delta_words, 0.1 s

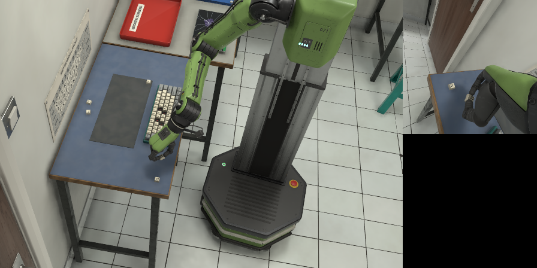R 5 1460 1012, -1 100 1, -84 0 -54, 5, tips 18 32 107, 18 60 109, 6 44 63, -11 43 56. Base. Camera 1517, 8 79 61, 99 -10 0

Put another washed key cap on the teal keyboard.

R down 3 away 19 tipnear 1 ccw 3 tipleft 1 close 5t500505498i501495497m500500500 B500500500
